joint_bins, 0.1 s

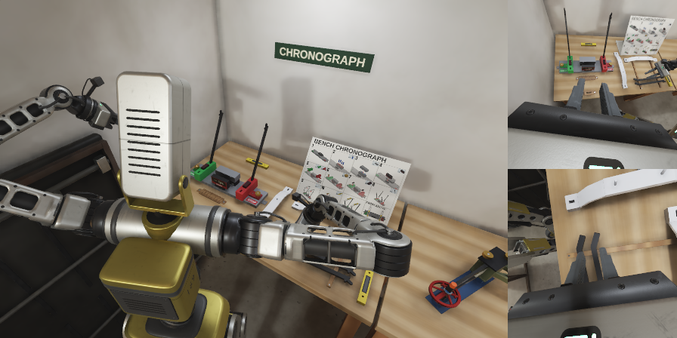R joints 48 104 -72 126 -70 48 -58, 297 -331 102, 17 45 -88, 93 -36 -1, 27. L joints 31 139 2 119 -15 52 153, 343 230 493, 59 -49 -64, -65 -76 -2, 28. Torso joints 431. Base. Camera -350 -282 886, 78 12 -61, 14 -99 -1

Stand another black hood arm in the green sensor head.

125 131 124 124 127 125 120 63 128 128 128 128 128 128 128 66 128 128 128 128
